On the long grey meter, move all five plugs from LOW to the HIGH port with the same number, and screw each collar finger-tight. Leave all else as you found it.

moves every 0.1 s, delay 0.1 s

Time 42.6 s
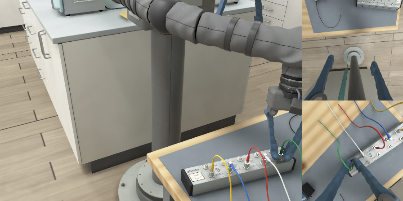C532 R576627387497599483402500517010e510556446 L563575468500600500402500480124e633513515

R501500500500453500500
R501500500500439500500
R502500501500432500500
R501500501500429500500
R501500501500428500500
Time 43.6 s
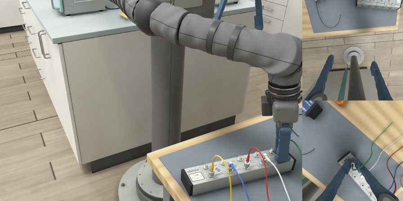C532 R577627388517599498486500401010e502555442 L563575468500600500402500480124e633513515

R500500500500491500500
hold
hold
R500500500
R500500500500510500500
R499500499500528500500
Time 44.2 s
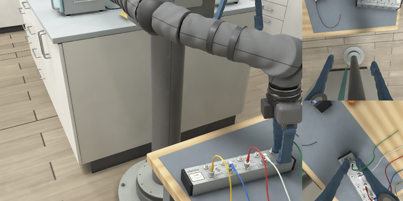C532 R577627388517599499494500400020e503555443 L563575468500600500402500480124e633513515

R499500499500547500500e488505496
R499501498500561500500
R500501499500568500500
R499500498500572500500
R499499499500573500500
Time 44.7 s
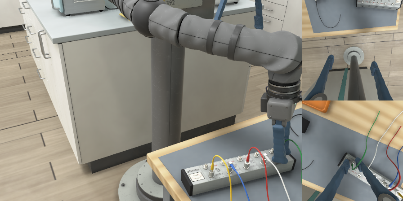C532 R577627387512599489433500426020e500557442 L563575468500600500402500480124e633513515

R498499499499573500500
R499500500499566500500
R498500500499554500500
R499500500500537500480
R499500500500521500500
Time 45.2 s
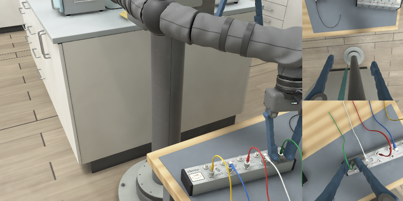C532 R576627387500599483400500499020e507556445 L563575468500600500402500480124e633513514

hold
hold
hold
hold
R500500500500490500500
